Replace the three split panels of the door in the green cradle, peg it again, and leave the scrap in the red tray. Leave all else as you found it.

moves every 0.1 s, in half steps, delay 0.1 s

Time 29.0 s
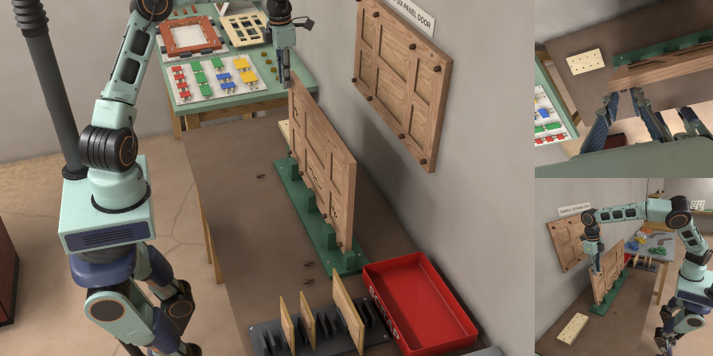C538 R502705632505600502527501404026e421629591

hold
hold
hold
hold
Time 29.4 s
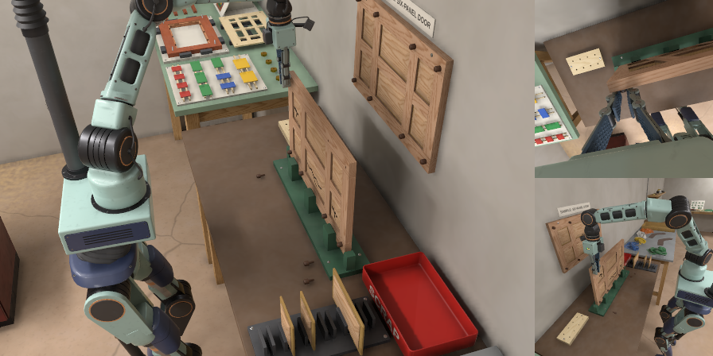C538 R502705632504600502527501404012e421629591

hold
hold
hold
R491500498501500496500
R481502495501500493500
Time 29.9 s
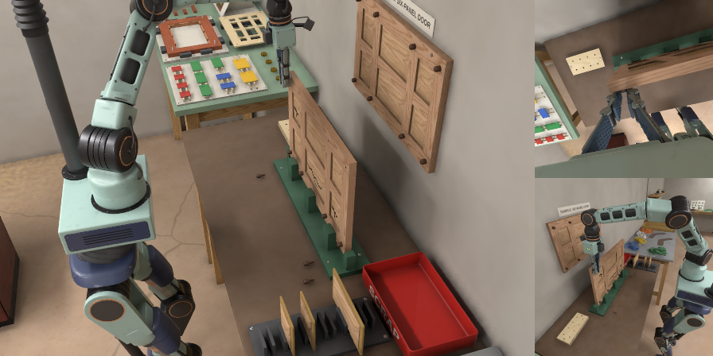C538 R502705632505600502527501404012e421629591

R474502491502500491500
R472504493502500491500
R472504493
R472504493
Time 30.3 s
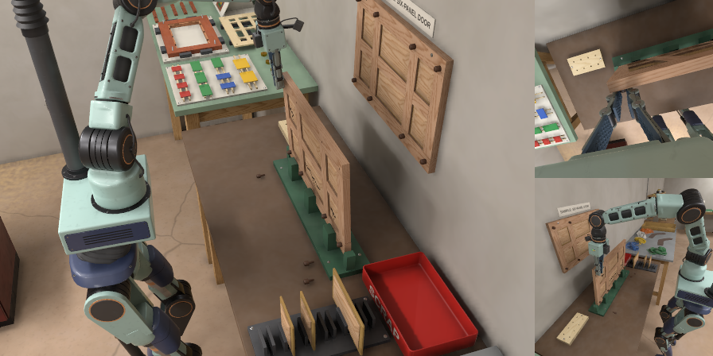C538 R497705631512599504527500404012e413623588

R471502491499500502500
R469502493
R485502496
R498502499
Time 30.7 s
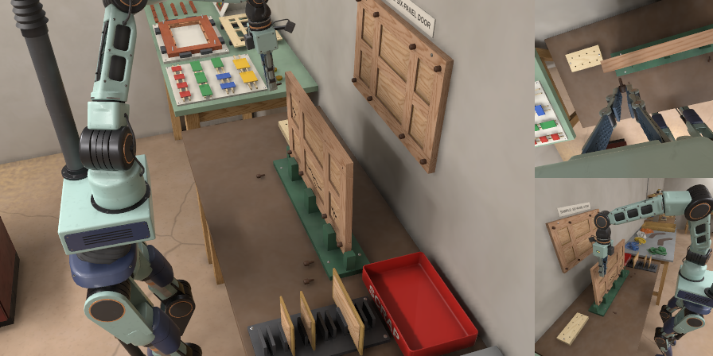C538 R492706630512599504527500404012e408620585

hold
hold
R484500497e484496497
R465504495e471488491
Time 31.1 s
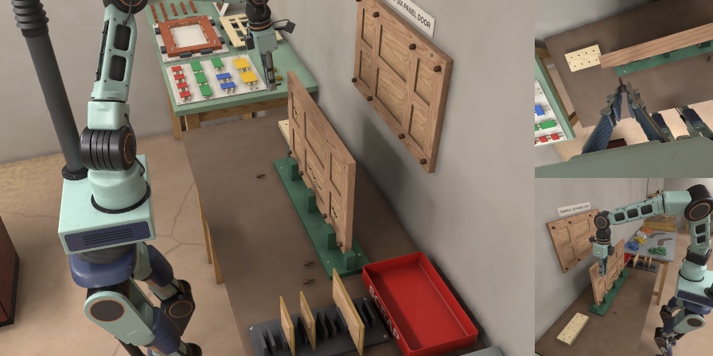C538 R491706630512599503527500404012e408620585

R446520497e462486487
R433544502
R440568513499500502500
R454582522499500504500
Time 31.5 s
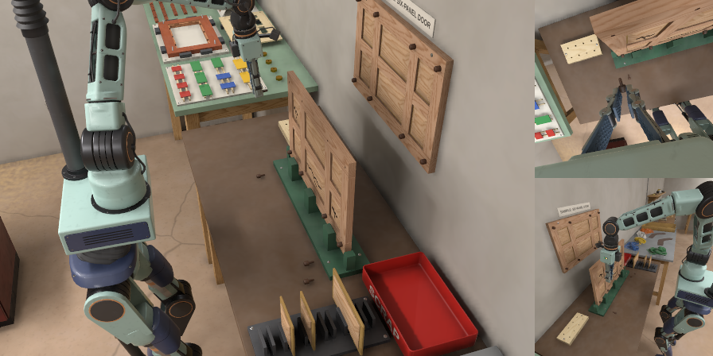C538 R479712630512599504527500404012e400618583

R472592528
R483596530499500504500
R490594531e512546551
R496594533500500503500e515552551
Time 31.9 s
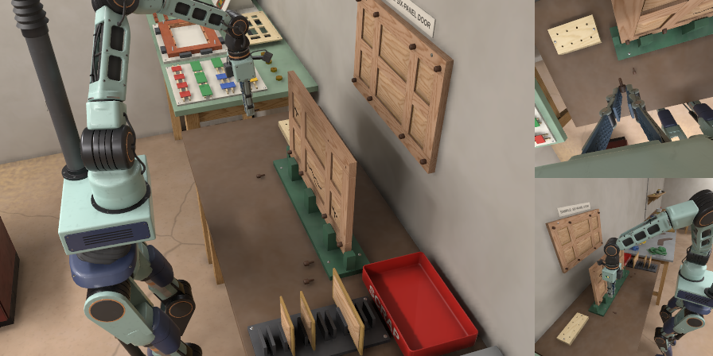C538 R474733636509600502527500404012e400624591

R502596533500500503500e523556550
R506594534500500503500e527558546
R507594532500500503500e530560543
R506594531e528562538
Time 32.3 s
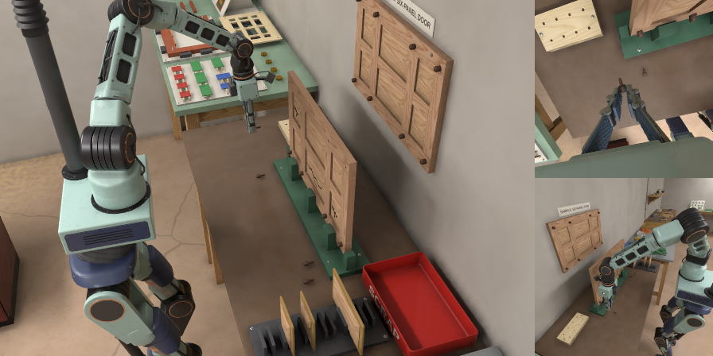C538 R474753643506600501527499404012e405636602

R506596528502500501500e529564534
R507596524502500501500e529566531
R506590518e525562526
R504582511e520552519
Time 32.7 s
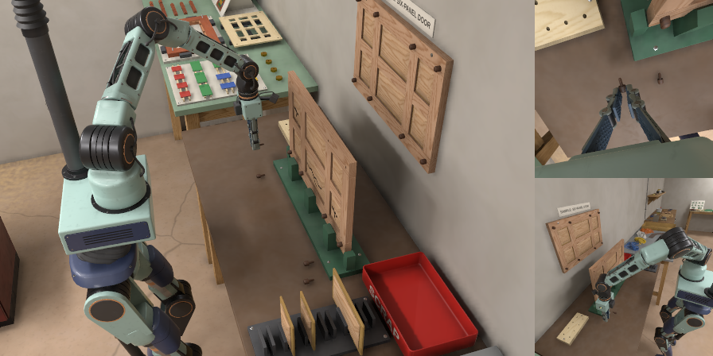C538 R476774649504600501527500404012e411651610

R502560504e515538513
R500538503502500501510e509524508
R500516500
hold
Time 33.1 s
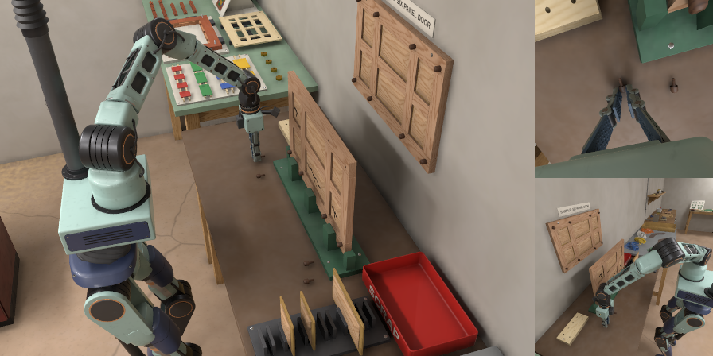C538 R476786650504600502527500404014e415660613

hold
R500502500
hold
hold
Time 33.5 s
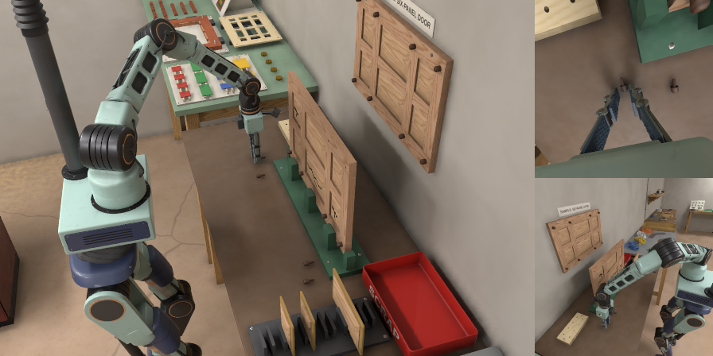C538 R476786650504600502527501404022e415660613

R500484500
R500462497500500500516
R504432493
R508414484500498500500
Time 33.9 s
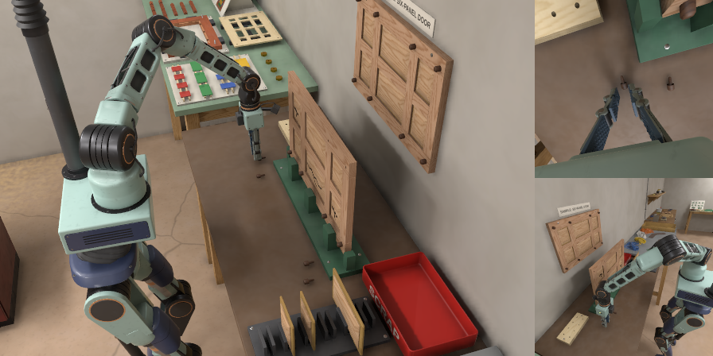C538 R476781650504600502527501404025e414658613

R512406473500488500500
R514404465497476500500e494434464
R519404458497468500500e497436459
R520410457499464502500e503440456
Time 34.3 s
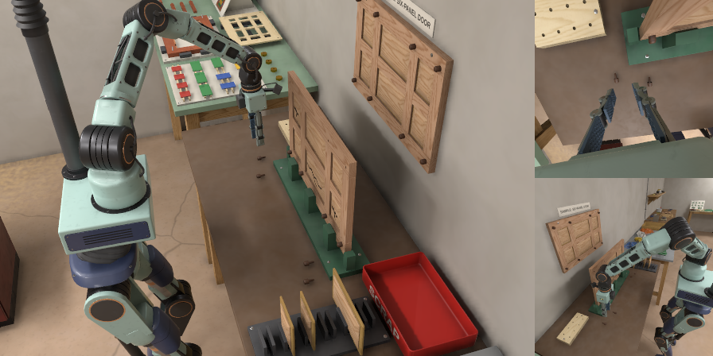C538 R479760643504600502539500408038e413643606

R521416455499464502500
R520420457496464502500
R520426457496464502500
R520430460497464500500
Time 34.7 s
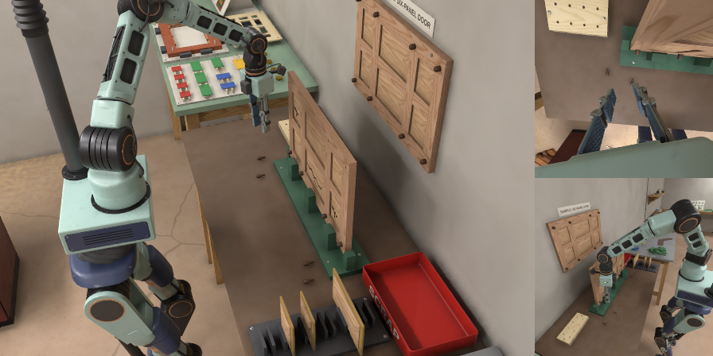C538 R483742634503600502562500422038e413631595

R521432458497464500500
R520434460496464502500
R523434459497464503500
R523438459499464502500
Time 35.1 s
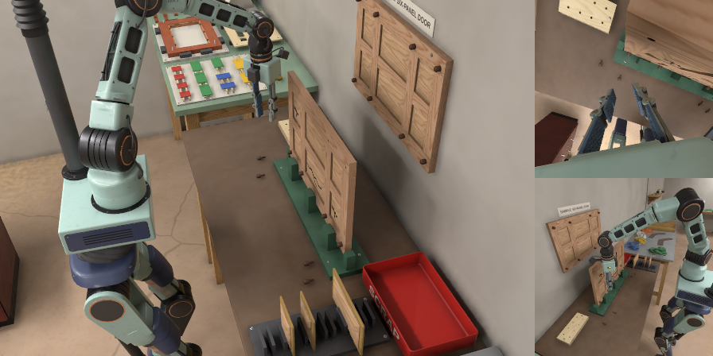C538 R487727624502600501581499442038e415622585

R523438459497464500500e505478468
R523438459497464500500e504484473
R525438461499464502500
R530436457499464502500
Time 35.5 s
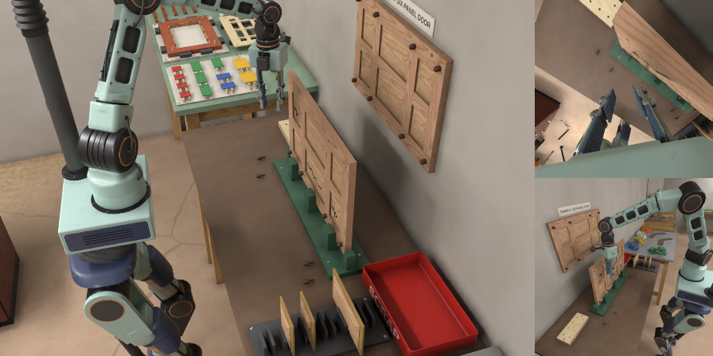C538 R492713615501600500594499466038e417617578

R531436456496464502500
R533438457496464502500
R537438452499464502500
R543438445499464502500
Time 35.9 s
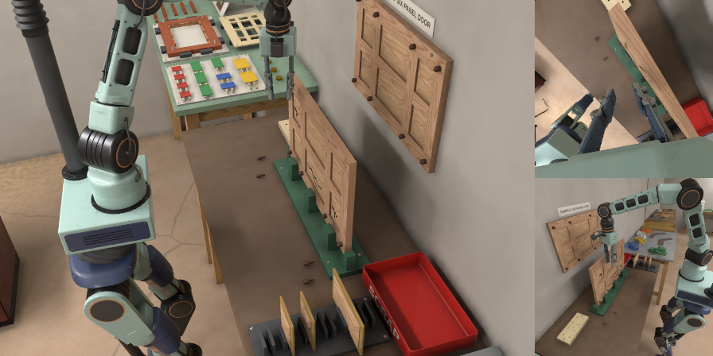C538 R499699606500600499600500493038e420614571

R552442439499466502500
R559452437497466500500
R567472431497470500500
R570494431500478500500e548518495
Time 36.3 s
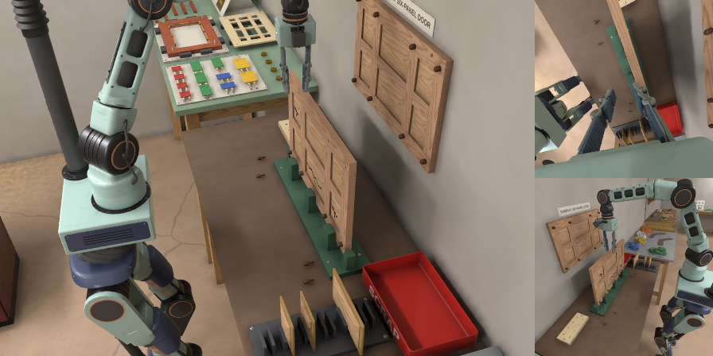C538 R511687592500600497598500519038e426614566

R564524441500488500500
R548548457
R526556478
R509556492
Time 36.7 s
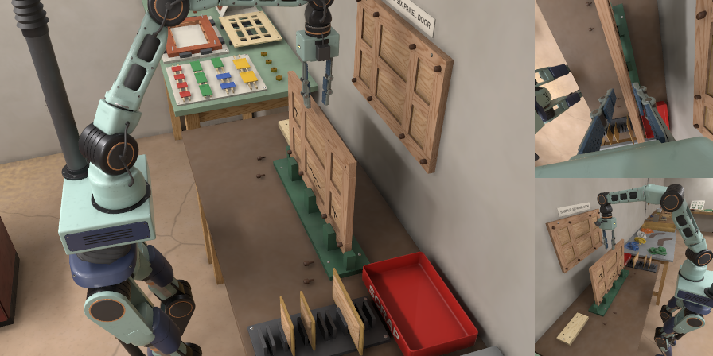C538 R523693580499600497596501527038e436618565

R501548498
R500536500
R500520500
hold
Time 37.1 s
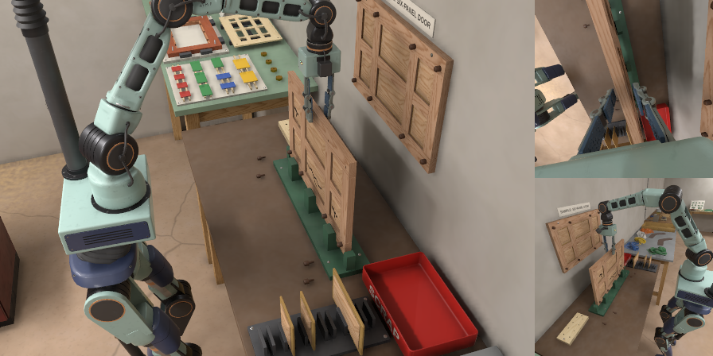C538 R523703580500600497596501527038e438620566

hold
R500498500500500500462
hold
hold
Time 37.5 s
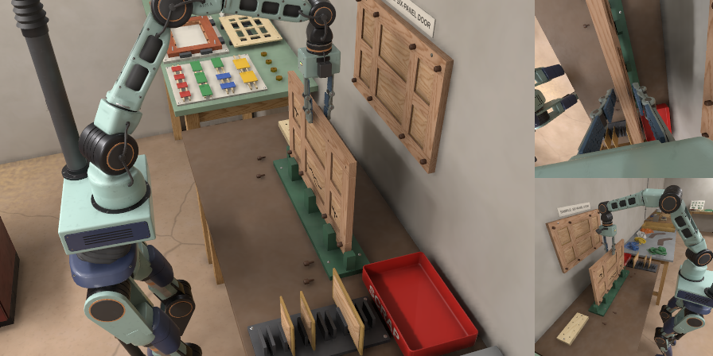C538 R523703580500600497596501527034e438620566

hold
hold
hold
hold
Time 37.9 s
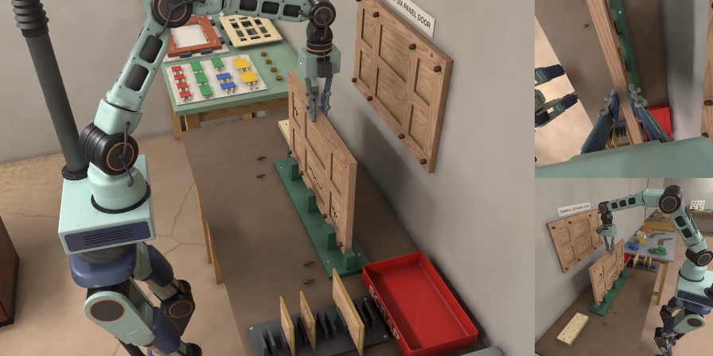C538 R523703580500600497596501527018e438620566

hold
R500484500
R500464500
R496440499
R487426503
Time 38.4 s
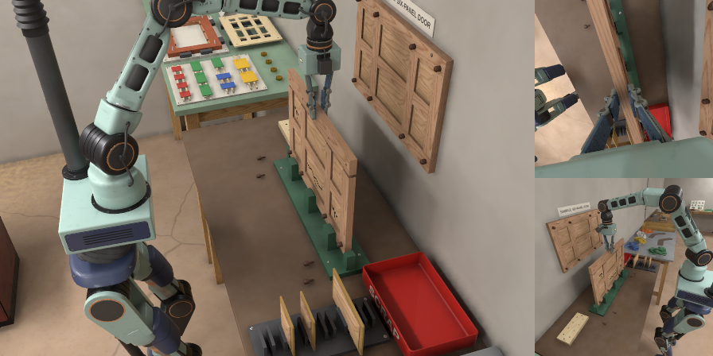C538 R523699580500600497596501527018e438619565

R467432509
R443454515e450470492
R424488520500498500500e435466488
R415522521500496500500e434466479
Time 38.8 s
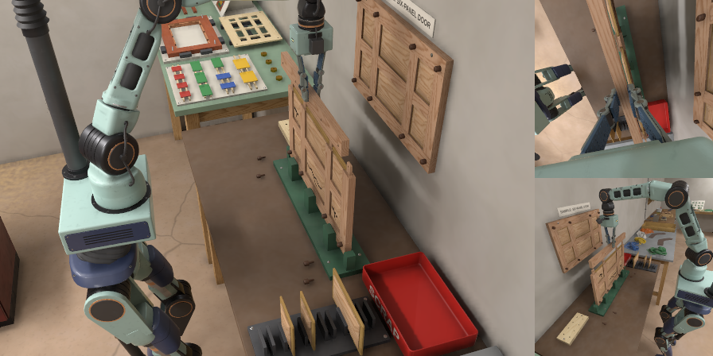C538 R516686581500600497596500527018e431614563

R421552518499494502500e446474481
R429572517500494503500
R443584515502494501500
R451590512500494500500
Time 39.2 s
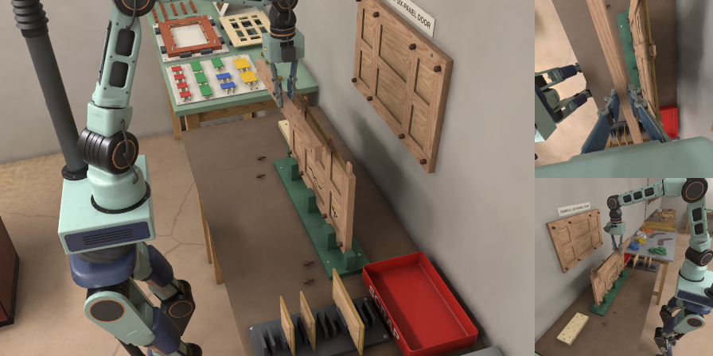C538 R500696586500600497595500530018e419609559

R458590510500494500500
R461596509499494502500
R465596508500494500500
R468596507500494500500e510514532
